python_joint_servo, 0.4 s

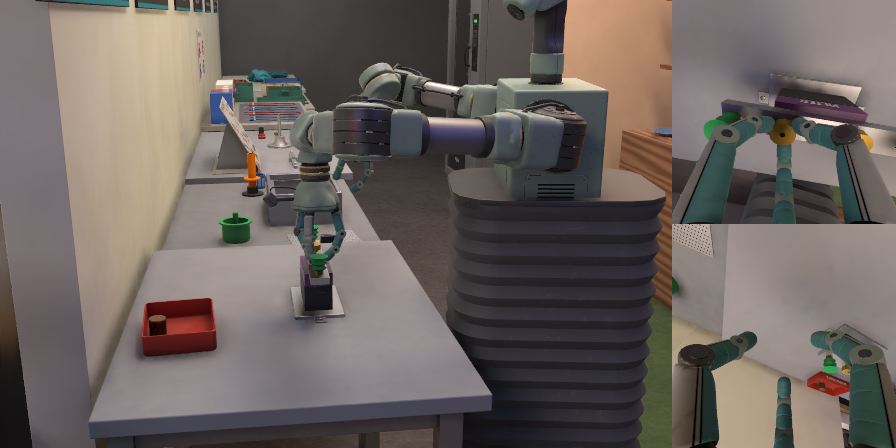R joints 96 43 -83 132 -139 111 132, 458 -154 210, 40 6 -91, -16 99 -1, 70, tips 0 -43 146, 37 21 147, -37 21 147. L joints 98 30 -102 105 -119 104 -1, 478 142 119, -2 10 -99, 75 -66 -8, 23, tips 0 18 146, 18 -10 147, -17 -10 146. Torso joints 386. Base. Camera 311 1575 579, 9 -96 -27, -100 -9 -1
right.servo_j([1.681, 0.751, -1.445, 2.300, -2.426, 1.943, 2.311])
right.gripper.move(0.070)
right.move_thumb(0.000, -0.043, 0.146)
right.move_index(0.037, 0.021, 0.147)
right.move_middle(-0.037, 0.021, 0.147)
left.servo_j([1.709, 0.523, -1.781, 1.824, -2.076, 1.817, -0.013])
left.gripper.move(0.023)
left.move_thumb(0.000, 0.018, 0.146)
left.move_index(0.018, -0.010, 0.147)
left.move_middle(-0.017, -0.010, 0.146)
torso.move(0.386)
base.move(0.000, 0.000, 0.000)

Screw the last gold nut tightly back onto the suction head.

right.servo_j([1.681, 0.751, -1.445, 2.300, -2.427, 1.943, 2.311])
right.move_thumb(0.000, -0.043, 0.147)
right.move_index(0.038, 0.022, 0.147)
left.servo_j([1.790, 0.506, -1.898, 1.830, -1.973, 1.697, -0.934])
left.gripper.move(0.009)
left.move_thumb(0.000, 0.003, 0.138)
left.move_index(-0.004, 0.004, 0.133)
left.move_middle(0.002, -0.001, 0.135)
